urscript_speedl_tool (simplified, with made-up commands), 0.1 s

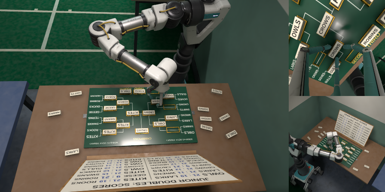R 144 914 500, -1 100 -1, -9 1 100, 50, tips 0 -31 199, 27 16 199, -27 16 199. Base. Camera 1743, 7 87 50, 100 -8 0

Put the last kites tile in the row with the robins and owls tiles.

speedl(in_tool([-0.004, 0.001, -0.059, 0.00, 0.00, 0.00]), a=5)
rq_move(183)
set_thumb([0.000, 0.015, 0.000])
set_index([0.000, 0.000, 0.000])
set_middle([0.000, 0.000, 0.000])
set_base([0.000, 0.000, 0.00])
